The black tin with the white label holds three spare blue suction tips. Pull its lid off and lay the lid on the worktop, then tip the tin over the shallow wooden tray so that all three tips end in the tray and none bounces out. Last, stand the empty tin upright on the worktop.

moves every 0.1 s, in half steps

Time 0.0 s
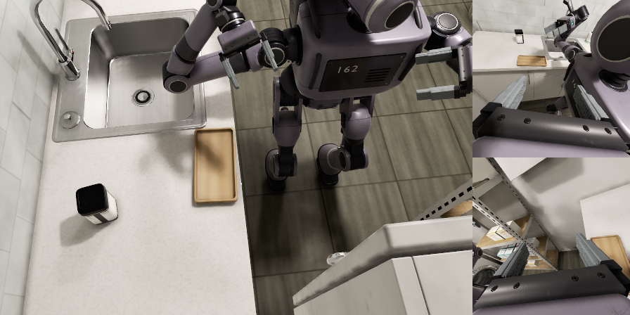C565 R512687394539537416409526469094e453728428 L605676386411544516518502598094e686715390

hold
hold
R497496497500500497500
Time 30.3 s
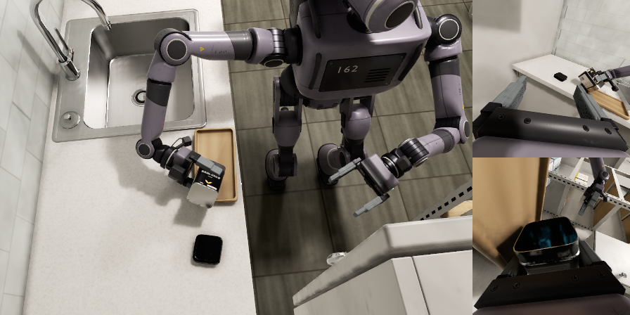C565 R484748348588519456538416539078e457689422 L567723328415511448448495585094e664753393

R500498503493500499500
R502498504492500500500
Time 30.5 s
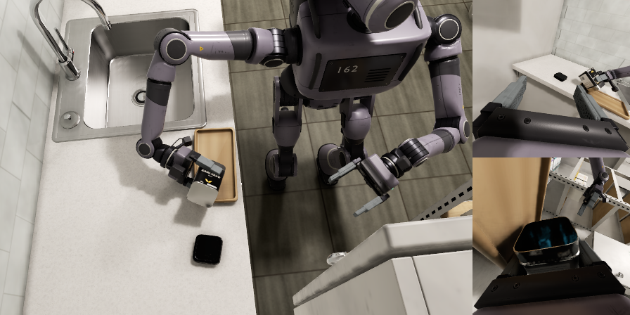C565 R484747349588518455538417541078e457689423 L567723328415511448448495585094e664753393

R502498504493500502500
R501498501496500502500
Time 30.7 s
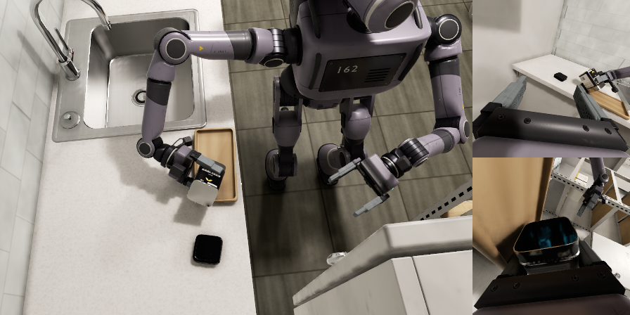C565 R484747349587517455539418543078e457689423 L567723328415511448448495585094e664753393

R500498500497500500500
hold
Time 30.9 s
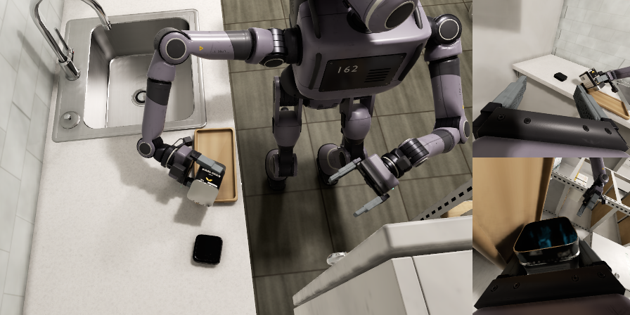C565 R484747349587517455538419544078e457689423 L567723328415511448448495585094e664753393

hold
hold
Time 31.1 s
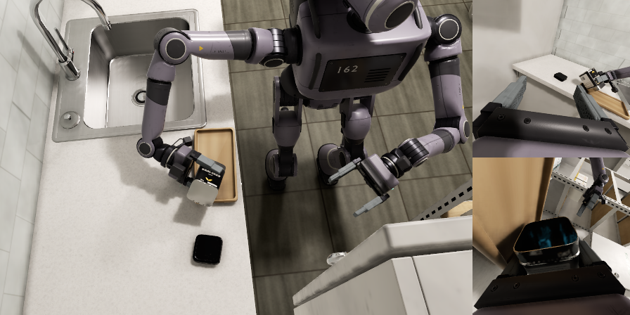C565 R484747349587517455538419544078e457690423 L567723328415511448448495585094e664753393

hold
R501498501496498502500
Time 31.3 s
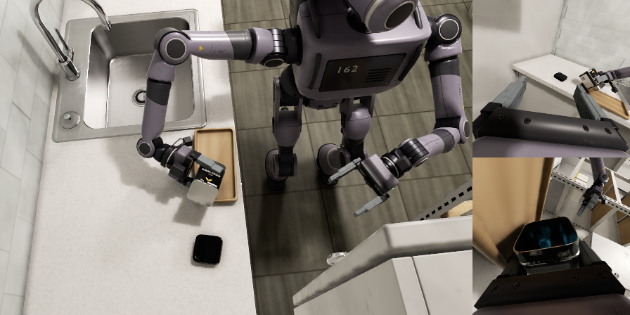C565 R484747349587517455538419544078e457690423 L567723328415511448448495585094e664753393

R500498503493494505500
R499498504493494505500
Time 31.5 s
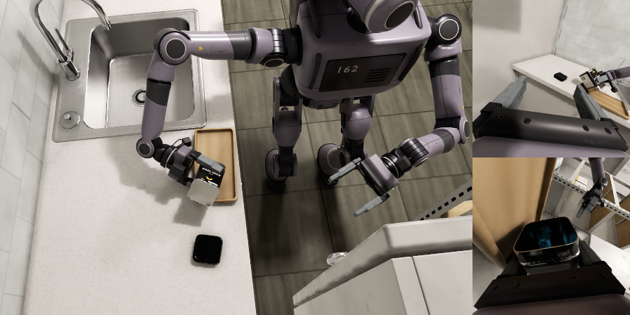C565 R484747350588517456539421547078e457690423 L567723328415511448448495585094e664753393

R499498504493494505500
R500498503493496505500
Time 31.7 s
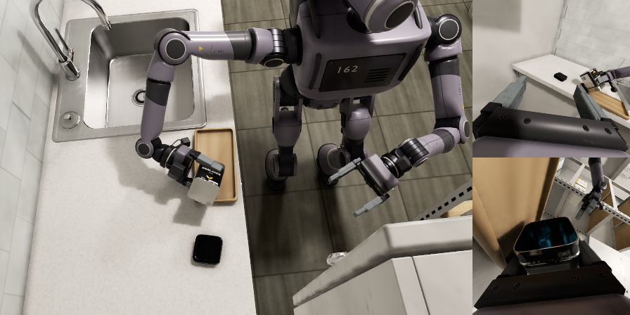C565 R484747350589518458539423550078e457690423 L567723328415511448448495585094e664753393

R500498503493494505500
R499498504493494505500
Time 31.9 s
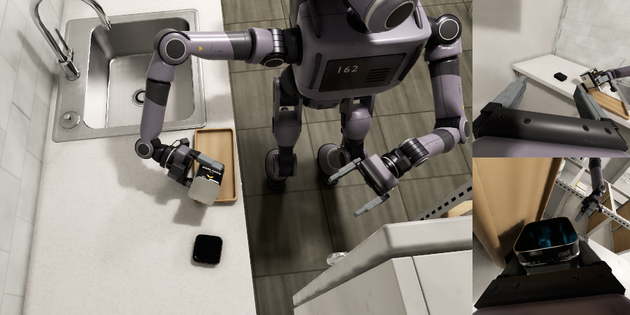C565 R484747350589518459539424552078e457690423 L567723328415511448448495585094e664753393

R499498504493496505500
R499498504493496505500
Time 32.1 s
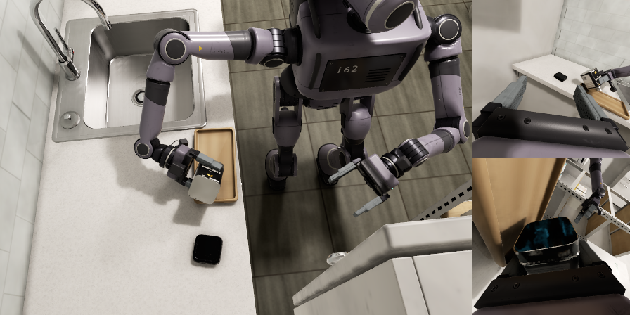C565 R484747351590519460540426555078e456690424 L567723328415511448448495585094e664753393

R500498503493494505500
R500498503492494503500
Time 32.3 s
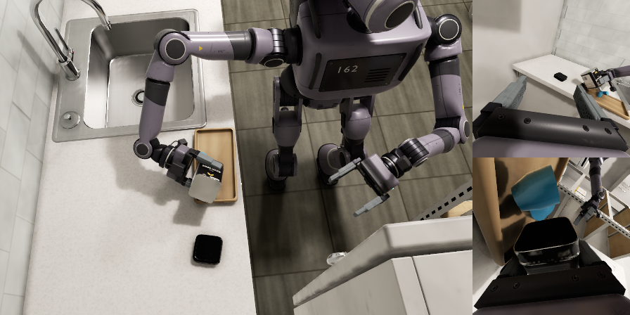C565 R484747351590519461540428557078e456690423 L567723328415511448448495585094e664753393

R499498504492496503500e504494493
R500498506492498503500
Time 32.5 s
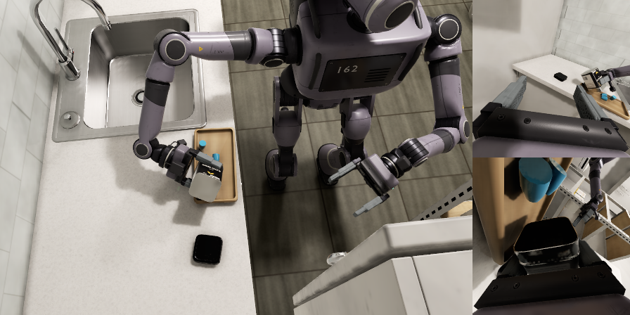C565 R484747352591519462540431560078e457690423 L567723328415511448448495585094e664753393

R502498504493500505500e505488494
R503500503493500505500e506488497
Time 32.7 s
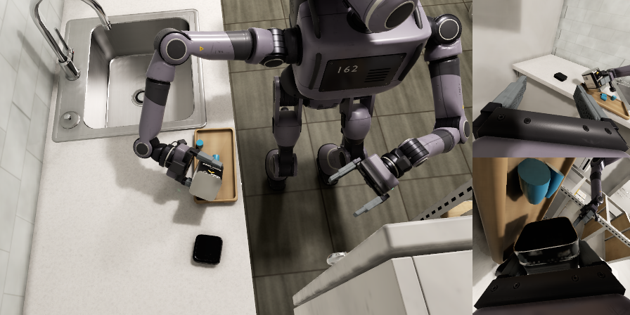C565 R484747352590519462541433562078e457689423 L567723328415511448448495585094e664753393

R501500501494502503500
R500500503496502502500
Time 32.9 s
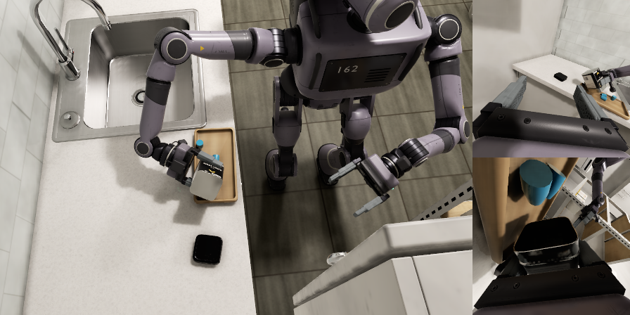C565 R484747352590520461542434563078e458688422 L567723328415511448448495585094e664753393

hold
hold
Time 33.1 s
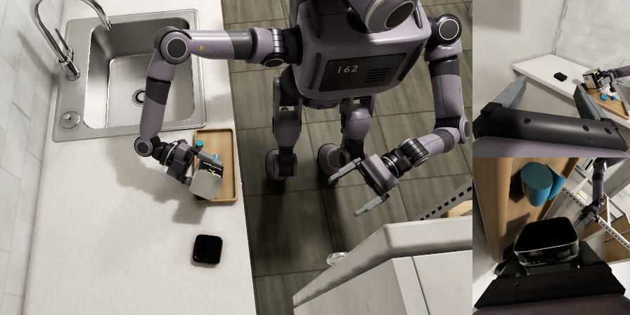C565 R484747352590520460542435563078e458688423 L567723328415511448448495585094e664753393

hold
R500494497503502494500
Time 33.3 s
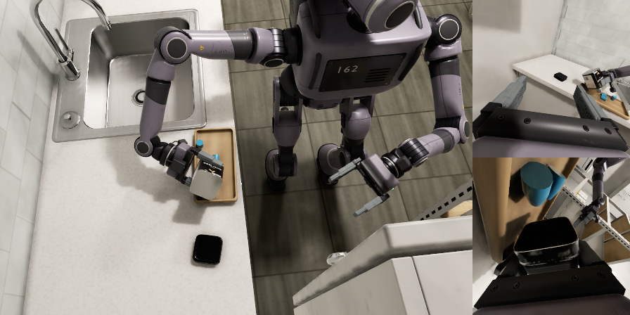C565 R484747352590519460542435563078e458688423 L567723328415511448448495585094e664753393

R497488494507504490500
R492478490515508481500
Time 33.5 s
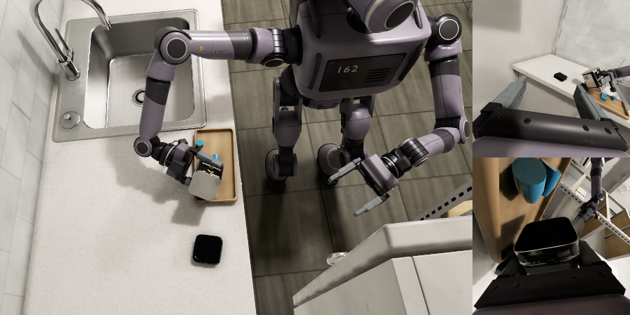C565 R484745352590517459540431560078e457688423 L567723328415511448448495585094e664753393

R487470485523512472500
R482462481531516463500
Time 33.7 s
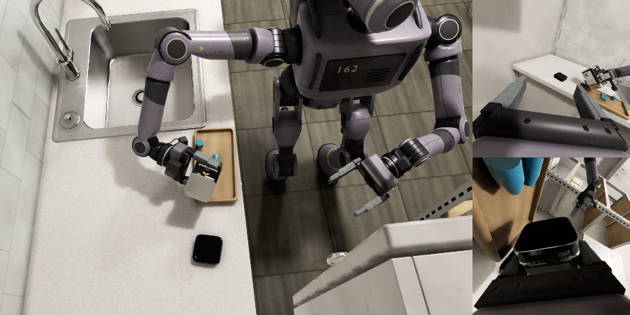C565 R483743350589512457536424553078e457689423 L567723328415511448448495585094e664753393

R478458477535518456500
R470460476536520454500
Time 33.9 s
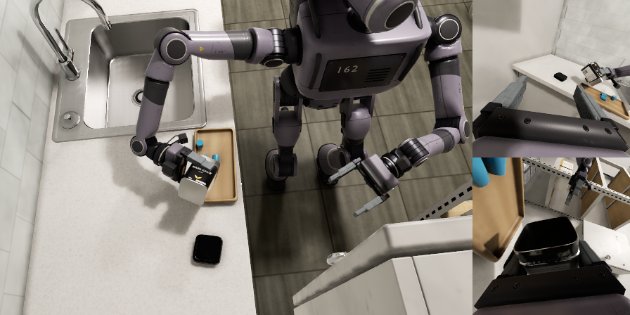C565 R480738348588504452527413540078e457689423 L567723328415511448448495585094e664753393

R465464476537520453500
R458472475539520451500
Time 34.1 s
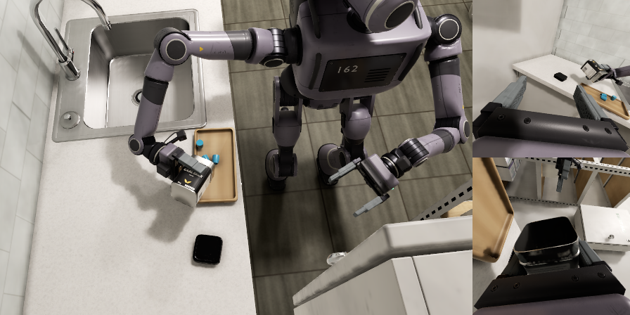C565 R476734345583495444510403522078e457689423 L567723328415511448448495585094e664753393

R453478474539520451500
R449488476539520451500
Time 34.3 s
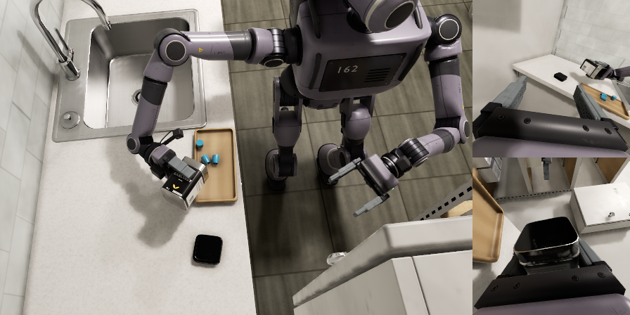C565 R470732342577490437493401508078e457690423 L567723328415511448448495585094e664753393

R448492477539520451500
R445498477539520454500e501500496
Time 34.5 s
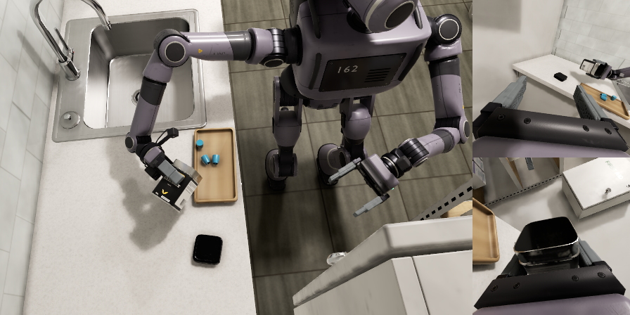C565 R466732340572487431480402498078e456691423 L567723328415511448448495585094e664753393

R445498477539520454500e503496494
R445500477537522453500e503494497
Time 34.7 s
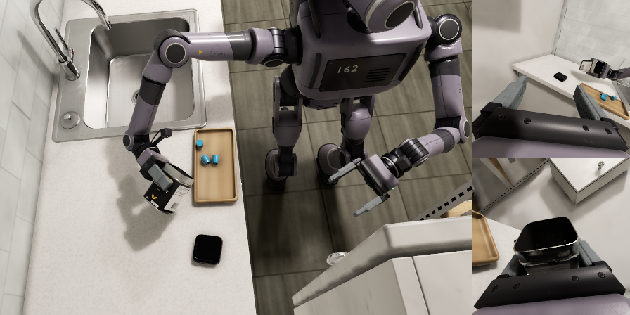C565 R459731337562486423459410483078e456691423 L567723328415511448448495585094e664753393

R445500477539522451500
R444502479540520453500
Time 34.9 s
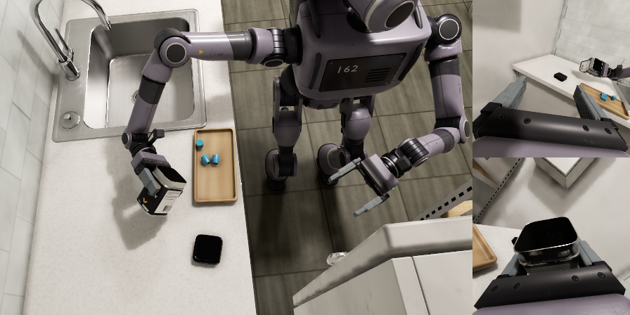C565 R453732334553488416443422475078e457690422 L567723328415511448448495585094e664753393

R444500479537520453500
R444502479537520453500
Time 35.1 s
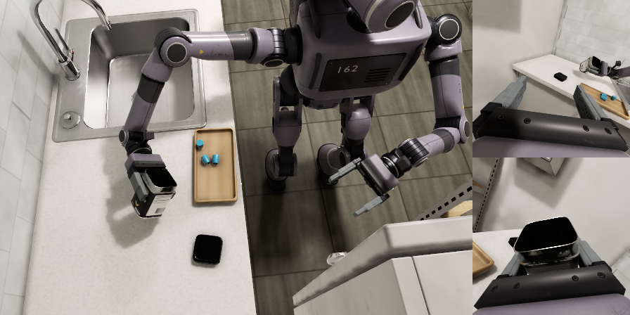C565 R447732332545492411428437470078e457689422 L567723328415511448448495585094e664753393

R444506479539520451500
R445512480539520454500
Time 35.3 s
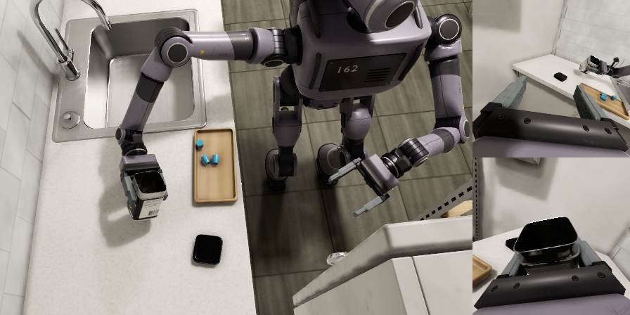C565 R441733330537498407417455468078e458688421 L567723328415511448448495585094e664753393

R447518481537520456500
R452530484535520459500
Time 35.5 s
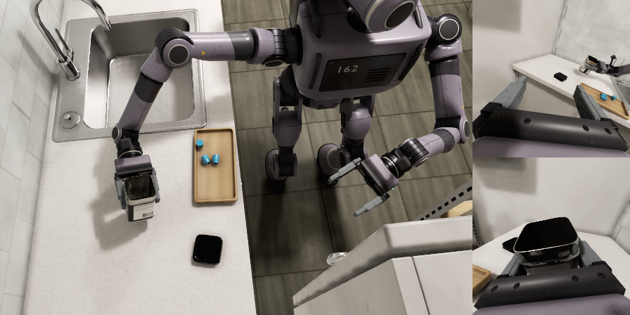C565 R435735328531505405409473469078e459687420 L567723328415511448448495585094e664753393

R458536484531518460500
R468538487525514469500e503514479
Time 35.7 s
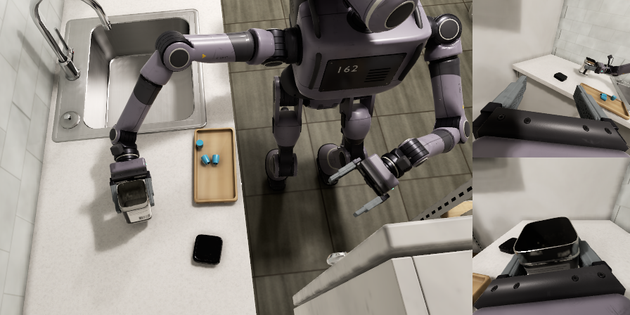C565 R431740326526512404404490473078e459688418 L567723328415511448448495585094e664753393

R478536491519510476500e503514481
R488530495512506487500
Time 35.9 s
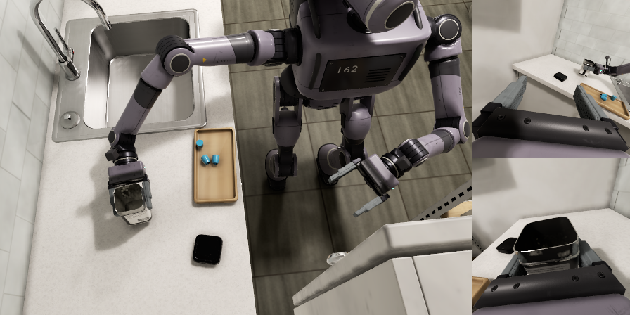C565 R429744325524516404403498475078e459690416 L567723328415511448448495585094e664753393

R493524499505504494500
R497520500
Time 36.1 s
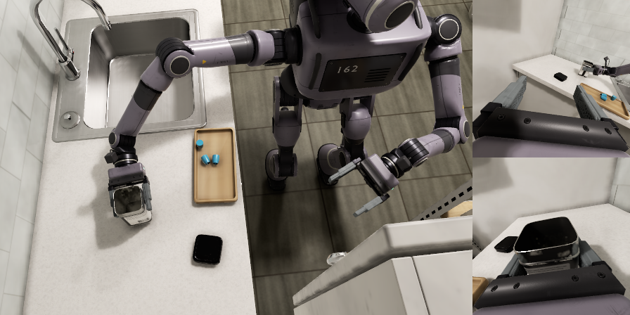C565 R429746325523517404403500476078e459691415 L567723328415511448448495585094e664753393

R499518501
R501510501500500500500
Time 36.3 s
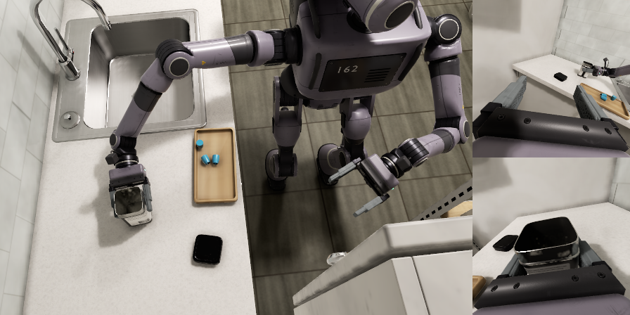C565 R429747325523517404403500476078e458693415 L567723328415511448448495585094e664753393

hold
hold
